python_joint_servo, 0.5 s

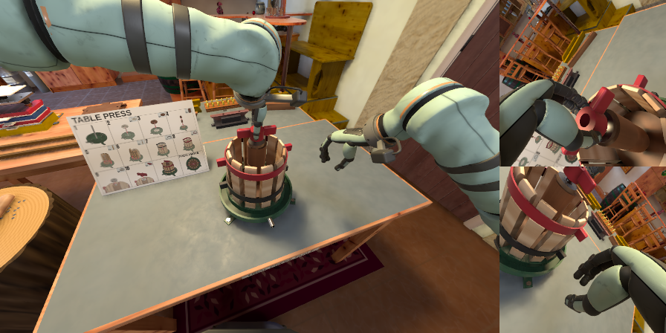R joints 59 62 -15 121 108 -111 61, 500 -219 221, 0 0 -100, 86 51 0, 23, tips 12 21 104, 20 57 105, 6 57 105. L joints 137 40 -100 92 112 -79 102, 555 -28 281, -1 2 -100, -100 5 1, 27, tips 12 -18 104, 20 -58 105, 5 -58 105. Torso joints 160. Base. Head 0 32. Camera 197 -12 516, 70 1 -71, 0 -100 -1
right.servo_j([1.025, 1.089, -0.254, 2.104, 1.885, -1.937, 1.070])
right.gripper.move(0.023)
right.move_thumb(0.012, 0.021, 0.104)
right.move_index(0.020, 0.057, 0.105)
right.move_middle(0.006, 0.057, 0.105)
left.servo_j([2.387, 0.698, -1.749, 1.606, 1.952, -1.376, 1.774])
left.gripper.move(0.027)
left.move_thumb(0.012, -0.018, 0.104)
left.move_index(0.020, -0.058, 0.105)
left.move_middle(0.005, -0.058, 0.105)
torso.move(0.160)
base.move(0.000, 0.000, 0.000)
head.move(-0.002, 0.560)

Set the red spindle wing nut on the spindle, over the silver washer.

right.servo_j([1.022, 1.091, -0.251, 2.105, 1.886, -1.936, 1.068])
right.move_thumb(0.012, 0.022, 0.104)
right.move_index(0.020, 0.058, 0.106)
left.servo_j([2.086, 0.833, -1.415, 1.567, 2.030, -1.181, 0.733])
left.gripper.move(0.013)
left.move_thumb(0.014, -0.037, 0.099)
left.move_index(0.018, -0.048, 0.103)
left.move_middle(0.005, -0.050, 0.102)
head.move(-0.005, 0.560)
